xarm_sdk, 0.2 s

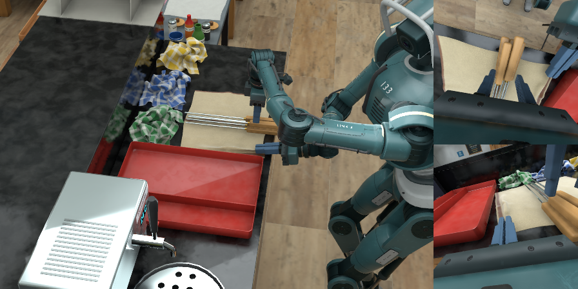R 458 77 19, 98 1 -21, 1 -100 1, 2. L 481 -39 60, 2 0 -100, -1 100 0, 43. Base. Camera 372 1545 1359, 11 -73 -67, -99 -16 1
right.set_servo_cartesian([458.4, 77.1, 18.8, 177.1, -78.1, 3.4])
right.set_gripper_position(19)
left.set_servo_cartesian([480.7, -39.1, 60.3, 179.8, 1.0, -179.5])
left.set_gripper_position(334)
base.move(0.0, 0.0, 0.0)

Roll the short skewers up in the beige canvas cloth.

right.set_servo_cartesian([458.0, 76.7, 23.7, 177.2, -78.1, 3.3])
right.set_gripper_position(31)
left.set_servo_cartesian([493.4, -31.7, 65.6, 179.7, 4.4, -180.0])
base.move(0.0, -0.1, 0.0)
